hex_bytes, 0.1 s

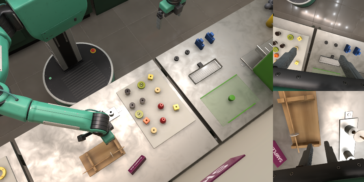R -124 1065 216, 1 100 -3, -61 3 79, 30. L 160 814 688, 0 100 0, 78 0 63, 110. Base. Camera 1936, 2 92 39, 100 -2 0

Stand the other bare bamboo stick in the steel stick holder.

8487A081580071080FBA7800800800800800800000800800800
